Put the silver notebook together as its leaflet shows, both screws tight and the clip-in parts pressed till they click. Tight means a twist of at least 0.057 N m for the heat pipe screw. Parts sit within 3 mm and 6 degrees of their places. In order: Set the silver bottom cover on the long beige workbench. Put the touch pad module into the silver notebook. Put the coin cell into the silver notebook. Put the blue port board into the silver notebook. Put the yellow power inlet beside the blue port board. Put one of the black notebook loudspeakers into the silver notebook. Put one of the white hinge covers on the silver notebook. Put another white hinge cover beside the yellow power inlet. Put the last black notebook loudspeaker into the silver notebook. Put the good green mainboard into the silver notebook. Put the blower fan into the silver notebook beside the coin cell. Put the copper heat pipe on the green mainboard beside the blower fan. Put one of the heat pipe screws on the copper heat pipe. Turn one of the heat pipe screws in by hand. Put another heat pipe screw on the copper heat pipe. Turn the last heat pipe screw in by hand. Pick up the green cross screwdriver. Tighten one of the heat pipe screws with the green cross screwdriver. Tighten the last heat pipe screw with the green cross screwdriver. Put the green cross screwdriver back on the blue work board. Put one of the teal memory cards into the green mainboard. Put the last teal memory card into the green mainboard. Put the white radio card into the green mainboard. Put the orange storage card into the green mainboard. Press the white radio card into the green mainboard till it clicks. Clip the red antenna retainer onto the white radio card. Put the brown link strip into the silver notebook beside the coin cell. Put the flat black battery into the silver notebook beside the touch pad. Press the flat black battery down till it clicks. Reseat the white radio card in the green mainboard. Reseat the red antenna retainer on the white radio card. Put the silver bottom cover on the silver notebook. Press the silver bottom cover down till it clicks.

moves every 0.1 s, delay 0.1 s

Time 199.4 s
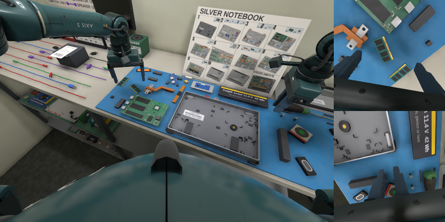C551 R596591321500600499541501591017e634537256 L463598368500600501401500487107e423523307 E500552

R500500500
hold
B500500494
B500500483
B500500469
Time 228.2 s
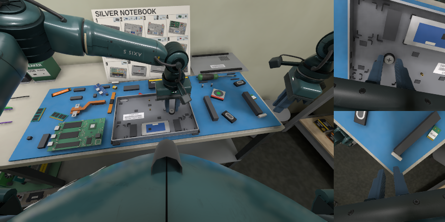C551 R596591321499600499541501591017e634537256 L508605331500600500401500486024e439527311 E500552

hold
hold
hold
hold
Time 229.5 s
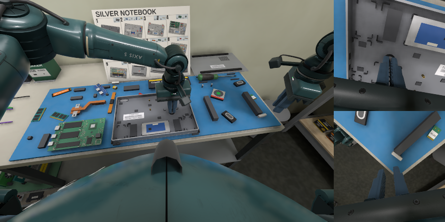C551 R596591321499600499541501591017e634537257 L508607331501600501401501486004e439528311 E500552

hold
hold
L499503500
L498493500e499494499
L493480504e493486497
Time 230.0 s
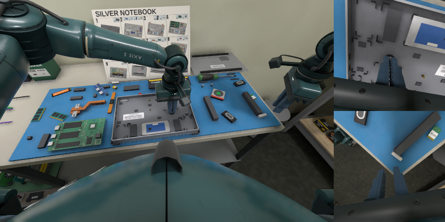C551 R596591321499600499541501591017e634537256 L508606331500600500401500486004e439527311 E500552

L488472509500497499500e488484496
L484480513501484498500
L482491516501471497540
L477497519501465497540
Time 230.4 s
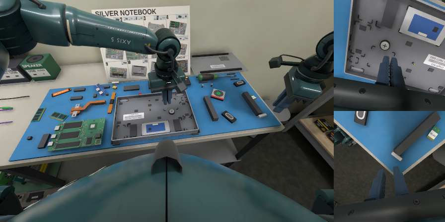C551 R596591321499600499541501591017e634537256 L502598335502600502405503470004e434522309 E500552

L471500523502463497539
L468501526502464497500
L468500526502464497500
L468500526502464497500e483497494
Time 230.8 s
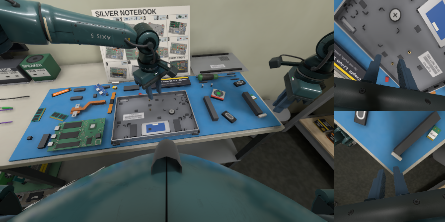C551 R596591321499600499541501591017e634537256 L488597347506600507441509420042e423522307 E500552

L468500526502464497500e485497494
L468500527502464497500e487499495
L468500526502464497500e488500495
L468500526502464496500e490500496
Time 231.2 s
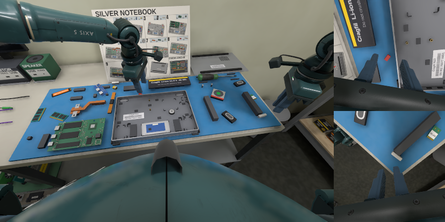C551 R596591321499600499541501591017e634537256 L474597359506599512492513401045e417521304 E500551

L469500525502464496500
L472500522502465497500
L476501519502467498500
L480503516501476499500
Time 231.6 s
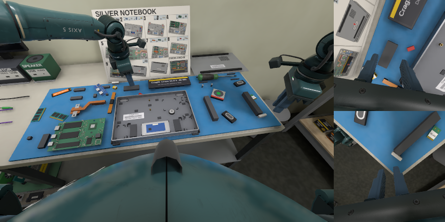C551 R596591321499600499541501591017e634537256 L462597369503598517544514411045e414522304 E500552

L484504513501488499500
L490503508
hold
L500499500500500500500
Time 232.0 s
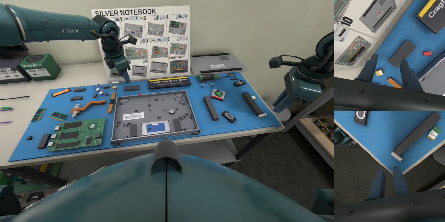C551 R596591321499600499541501591017e634537256 L457598373502598518554514417045e414523304 E500552

hold
B500500502
B500500511
B500500528
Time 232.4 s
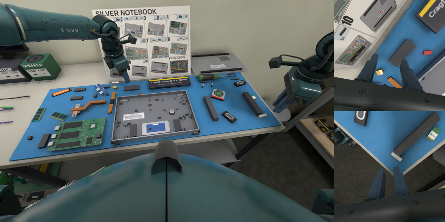C551 R596591321499600499541501591017e634537256 L457598373502598518554514417045e414523304 E500552

B500500544
B500500553
B500500553
B500500543
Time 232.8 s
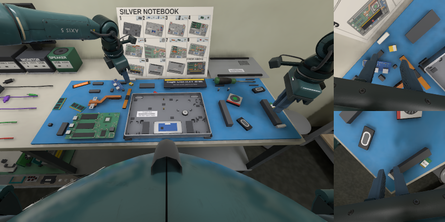C551 R596591321499600499541501591017e634537253 L457598373502598518554514417045e416523306 E500552

B500500527
hold
hold
hold
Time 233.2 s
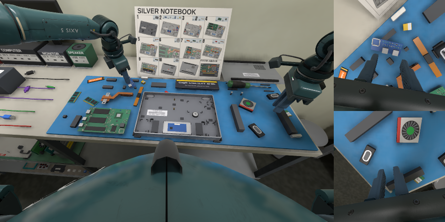C551 R596591321499600499541501591017e634537256 L457598373503598518554514417045e414523304 E500552

hold
hold
L501511502
L502521504
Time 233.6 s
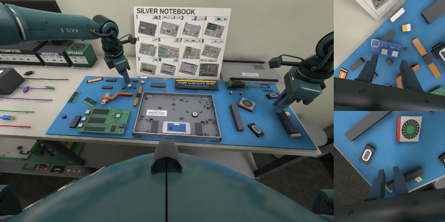C551 R596591321499600499541501591017e634537256 L457600373502598518554514417045e414524304 E500552

L501523504
L501517504
L501511502
L500506501
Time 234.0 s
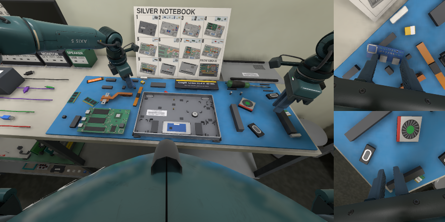C551 R596591321499600499541501591017e634537256 L458608375502598518554514417045e416529306 E500552

hold
L500500500500499500482
hold
L500500500500500500500
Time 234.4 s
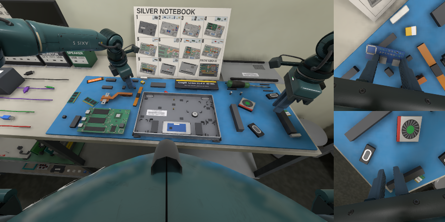C551 R596591321499600499541501591017e634537256 L458608375502598518555514417040e417529306 E500552

hold
L500498500
L500492500
L501484500
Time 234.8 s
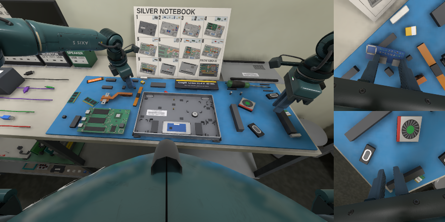C551 R596591321499600499541501591017e634537256 L458607375502598518554514417039e416528306 E500552

L507477497
L515474493500498500500
L521481490499485499500
L525492488498472498500
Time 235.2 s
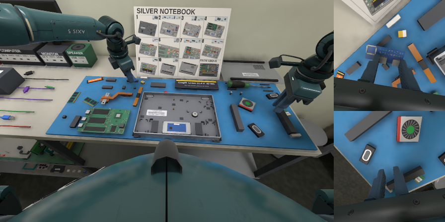C551 R596591321499600499541501591017e634537256 L462598373502598518558514420039e417524305 E500552

L534499484498465497500e523489505
L541500481499464497500e528487505
L544500479499464497500e531489505
L544500479499464497500
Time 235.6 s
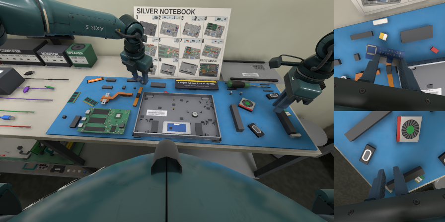C551 R596591321499600499541501591017e634537256 L480597364497599515593508465039e429518307 E500552

L545500478498463497500
L545500478499463497500
L545500479499464497500
L546500479499463496500
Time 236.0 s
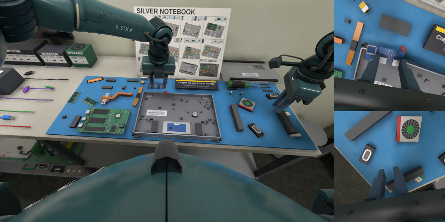C551 R596591321499600499541501591017e634537256 L500597354495599510598503519039e445516308 E500552

L546500479499463496500
L545500479498464497500
L545500478498464497500
L546500478499464497500e532508495
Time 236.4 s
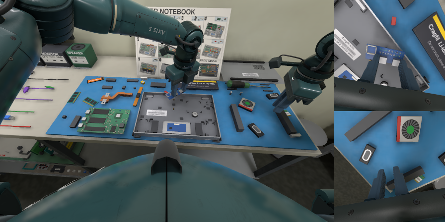C551 R596591321499600499541501591017e634537256 L520597344496600505573500568039e461516307 E500552

L546500479499463496500e530513496
L544500480499463496500e530513495
L538500482499463497500e527509493
L531501486499466497500
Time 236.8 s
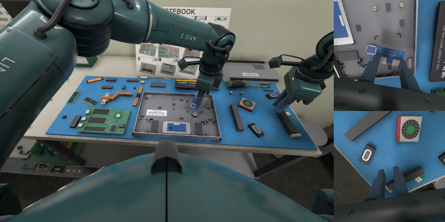C551 R596591321499600499541501591017e634537256 L537597336499600502532499595039e471520305 E500552

L525504489499479498500
L520507491500492499500e512515497
L511505495
hold
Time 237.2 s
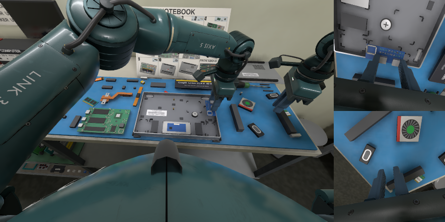C551 R596591321499600499541501591017e634537256 L547599331501600500506500600039e479525302 E500552

hold
L500500500
L500502500
L500508499
L501514498e500511502
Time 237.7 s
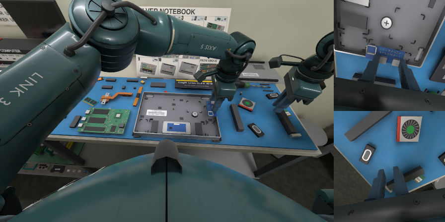C551 R596591321499600499541501591017e634537256 L547599331501600501507499600039e480526302 E500552

L501515499e500513502
L500512500e500511502
L500508500
L500505500
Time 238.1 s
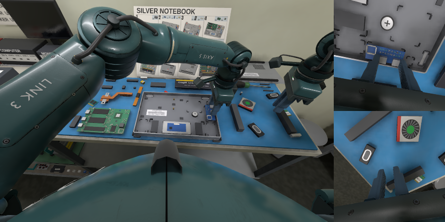C551 R596591321499600499541501591017e634537256 L548606331501600500507500600039e480531303 E500552

L500504500
L499504500
L499506500
L499507500
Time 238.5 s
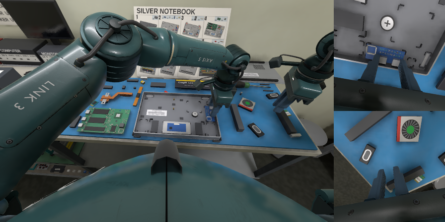C551 R596591321499600499541501591017e634537256 L548607331501600501506499600039e480532303 E500552

L499509500
L499511499
L499511499500500500500
hold
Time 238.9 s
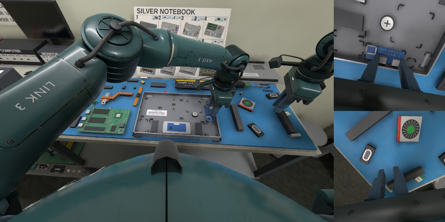C551 R596591321499600499541501591017e634537257 L548607331501600501506499600039e480532304 E500552

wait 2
L499510499
L499508499
L499506499
L500503500
L500501500499500501510
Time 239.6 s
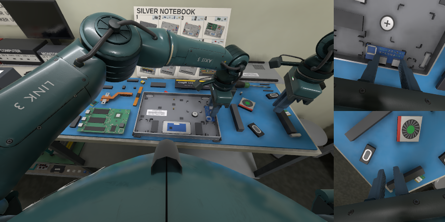C551 R596591321499600499541501591017e634537256 L548607331502600501506499600039e480532304 E500552

L500501500500500501505
hold
hold
L500500499
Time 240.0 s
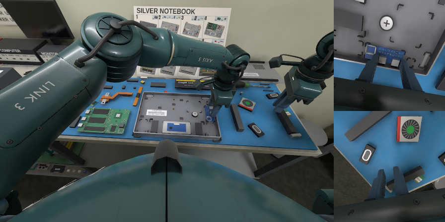C551 R596591321499600499541501591017e634537256 L548607331501600501506499600044e480532303 E500552

L500493499
L498485500
L491479504
L481478507
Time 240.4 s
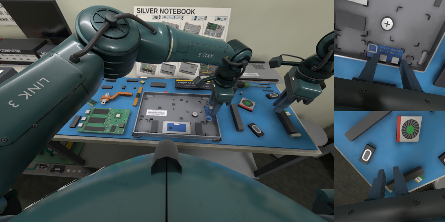C551 R596591321499600499541501591017e634537256 L547602331500600501506499600044e479530303 E500552

L466485512499503500500
L453494517499506500477
L446499519500506500500
L444500520500505500500
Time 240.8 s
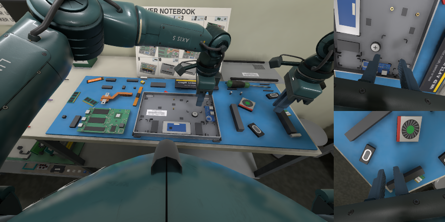C551 R596591321499600499541501591017e634537256 L527597338501600501513499599029e460522308 E500552

L445500520499505500500
L445500520499506500500
L444500520500506500500
L444500519500505501500
